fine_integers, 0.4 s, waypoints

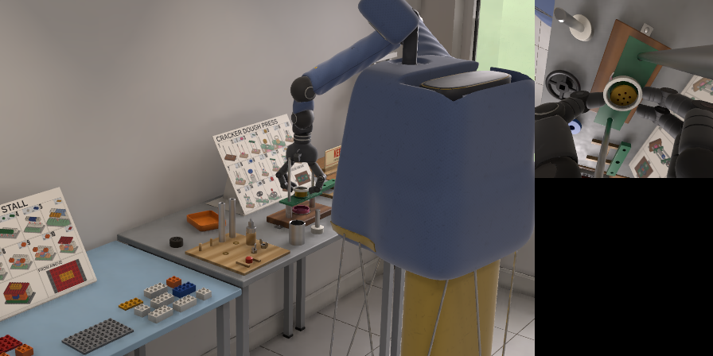R 651 -195 839, 1 0 -100, 87 48 1, 47, tips 0 -38 162, 15 34 160, -15 31 160. Base. Camera -1339 1729 1815, 71 -63 -32, -66 -75 0
65137,-19461,83914,15922,27024,91,4745,0,-3772,16156,1517,3366,16010,-1517,3080,15961,0,0,0

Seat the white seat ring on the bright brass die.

65753,-20155,83961,15833,26889,-199,4403,0,-3545,16107,1517,3076,15922,-1517,3093,15956,3,8,0
